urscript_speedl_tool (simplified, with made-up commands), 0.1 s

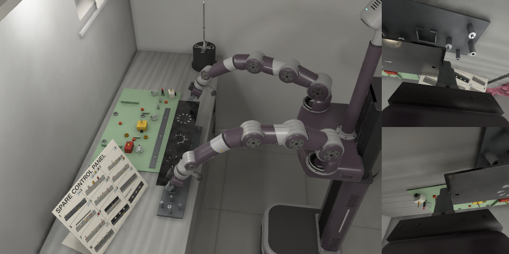R -50 1380 1654, -45 89 9, -16 2 -99, 0. L -142 1380 1050, -47 88 6, -15 -1 -99, 0. Base. Camera 2309, -2 69 72, 100 3 0

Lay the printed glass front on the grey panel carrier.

right: speedl(in_tool([0.000, 0.000, 0.000, 0.00, 0.00, 0.00]), a=5)
right: rq_move(255)
left: speedl(in_tool([0.000, 0.000, 0.000, 0.00, 0.00, 0.00]), a=5)
left: rq_move(255)
set_base([-0.006, 0.029, 0.00])
